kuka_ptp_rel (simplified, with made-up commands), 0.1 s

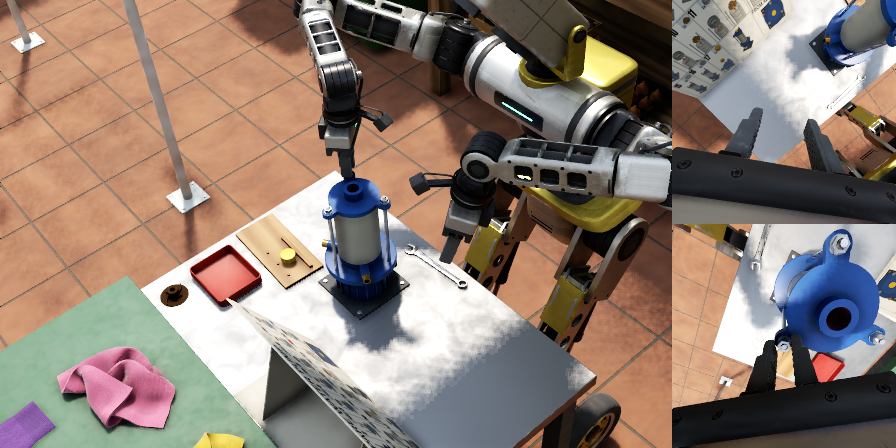R joints 118 55 -102 121 -71 91 -66, 359 -205 283, 0 0 -100, 77 64 0, 18. L joints 138 42 -117 116 -59 68 11, 389 114 337, 15 -21 -97, -80 -59 0, 50. Torso joints 382. Base. Camera 1080 853 1438, -38 -59 -71, -78 62 -10

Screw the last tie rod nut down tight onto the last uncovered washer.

R: PTP_REL {A1 -1.14, A2 0.23, A3 1.26, A4 -0.09, A5 -0.32, A6 0.50, A7 -11.21}
L: PTP_REL {A1 -0.04, A2 -0.07, A3 -0.02, A4 -0.03, A5 -0.02, A6 -0.04, A7 0.02}
